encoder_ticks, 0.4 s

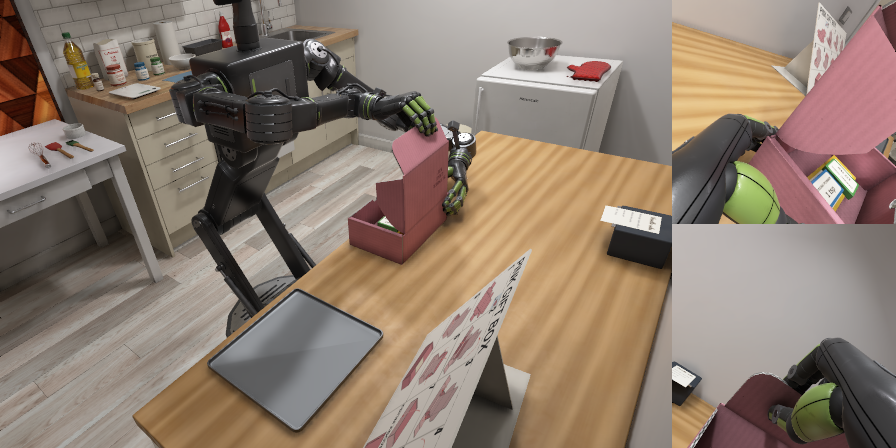R joints 95 10 -101 109 3 -93 101, 551 65 1116, 78 6 -62, 62 6 78, 0, tips 15 36 124, 21 49 125, 4 49 124, -13 48 122, -27 53 109. L joints 41 33 -39 63 120 -63 -9, 536 121 903, -39 -84 -37, -90 43 0, 96, tips 15 12 123, 21 -107 124, 4 -106 126, -13 -107 122, -28 -104 102. Torso joints 432. Base. Camera 1023 -828 1519, -56 62 -55, 78 63 -7
3125,2165,901,3292,2084,986,3195,0,15,36,124,21,49,125,4,49,124,-13,48,122,-27,53,109,2516,2427,1604,2765,3413,1326,1942,96,15,12,123,21,-107,124,4,-106,126,-13,-107,122,-28,-104,102,432,0,0,2048

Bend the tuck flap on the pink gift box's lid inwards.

3081,2170,776,3299,1801,953,3294,0,20,70,108,19,33,117,5,44,121,-12,44,120,-27,52,109,2516,2426,1604,2765,3412,1325,1942,96,15,12,123,20,-105,125,4,-106,125,-13,-107,122,-28,-104,103,432,0,0,2048
